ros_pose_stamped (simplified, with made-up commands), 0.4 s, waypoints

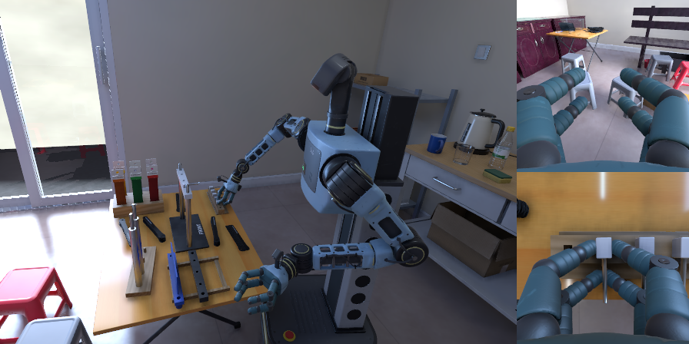R 417 -472 497, 45 13 -88, 28 -96 0, 10, tips 19 -12 130, 19 14 131, -19 5 128, -19 -6 128. L 337 354 687, 78 62 -7, 62 -78 0, 35, tips 19 26 131, 19 -26 131, -19 -26 131, -19 26 131. Base. Camera 390 944 1303, -10 -91 -40, -99 8 6
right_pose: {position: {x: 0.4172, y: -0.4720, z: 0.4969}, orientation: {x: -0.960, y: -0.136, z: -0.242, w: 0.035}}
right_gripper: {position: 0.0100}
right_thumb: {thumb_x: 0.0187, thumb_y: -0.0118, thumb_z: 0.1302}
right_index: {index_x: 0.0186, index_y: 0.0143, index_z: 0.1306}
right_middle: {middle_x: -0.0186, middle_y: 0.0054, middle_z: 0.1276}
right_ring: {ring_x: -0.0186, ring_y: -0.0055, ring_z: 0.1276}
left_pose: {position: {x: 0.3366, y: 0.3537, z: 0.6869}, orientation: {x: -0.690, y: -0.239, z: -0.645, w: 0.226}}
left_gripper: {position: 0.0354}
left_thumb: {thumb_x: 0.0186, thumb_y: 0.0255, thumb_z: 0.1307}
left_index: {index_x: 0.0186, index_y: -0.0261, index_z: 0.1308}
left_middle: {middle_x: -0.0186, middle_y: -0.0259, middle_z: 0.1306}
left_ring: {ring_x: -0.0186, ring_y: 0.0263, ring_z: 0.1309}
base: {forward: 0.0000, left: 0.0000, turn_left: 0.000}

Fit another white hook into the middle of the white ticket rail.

right_pose: {position: {x: 0.4211, y: -0.4666, z: 0.5480}, orientation: {x: -0.960, y: -0.136, z: -0.242, w: 0.035}}
right_gripper: {position: 0.0000}
right_thumb: {thumb_x: 0.0187, thumb_y: -0.0046, thumb_z: 0.1277}
right_index: {index_x: 0.0186, index_y: 0.0022, index_z: 0.1266}
right_middle: {middle_x: -0.0186, middle_y: 0.0030, middle_z: 0.1267}
right_ring: {ring_x: -0.0186, ring_y: -0.0032, ring_z: 0.1267}
left_pose: {position: {x: 0.3365, y: 0.3538, z: 0.6869}, orientation: {x: -0.691, y: -0.240, z: -0.644, w: 0.225}}
left_gripper: {position: 0.0353}
left_index: {index_x: 0.0186, index_y: -0.0264, index_z: 0.1307}
left_middle: {middle_x: -0.0186, middle_y: -0.0260, middle_z: 0.1305}
left_ring: {ring_x: -0.0186, ring_y: 0.0264, ring_z: 0.1309}
base: {forward: -0.0001, left: 0.0000, turn_left: 0.000}
